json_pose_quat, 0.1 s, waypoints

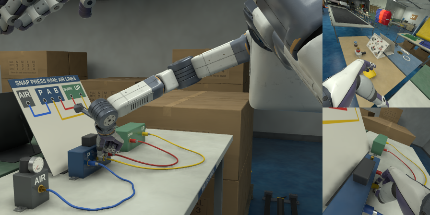R 646 -163 49, 33 -1 -94, -3 -100 0, 0, tips 12 41 122, 15 64 127, 7 45 63, -10 43 56, -22 42 51. L 317 490 446, 69 -26 -68, -27 -96 9, 96, tips 15 12 123, 21 -106 124, 4 -106 125, -13 -107 122, -28 -104 102. Base. Camera 59 804 387, 35 -93 -14, -94 -35 0
{"right": {"position": [0.646, -0.163, 0.049], "rotation": [0.002, 0.986, -0.014, 0.167], "gripper": 0.000, "thumb": [0.012, 0.041, 0.122], "index": [0.015, 0.064, 0.127], "middle": [0.007, 0.045, 0.063], "ring": [-0.010, 0.043, 0.056], "little": [-0.022, 0.042, 0.051]}, "left": {"position": [0.317, 0.490, 0.446], "rotation": [0.097, 0.909, -0.109, 0.390], "gripper": 0.096, "thumb": [0.015, 0.012, 0.123], "index": [0.021, -0.106, 0.124], "middle": [0.004, -0.106, 0.125], "ring": [-0.013, -0.107, 0.122], "little": [-0.028, -0.104, 0.102]}, "base": [0.000, 0.000, 0.000]}

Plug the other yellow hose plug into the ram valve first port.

{"right": {"position": [0.644, -0.167, 0.050], "rotation": [-0.002, 0.985, -0.008, 0.172], "thumb": [0.020, 0.071, 0.105], "index": [0.025, 0.018, 0.101], "ring": [-0.010, 0.042, 0.056]}, "left": {"position": [0.320, 0.491, 0.444], "rotation": [0.098, 0.909, -0.109, 0.389]}, "base": [0.000, -0.001, 0.000]}
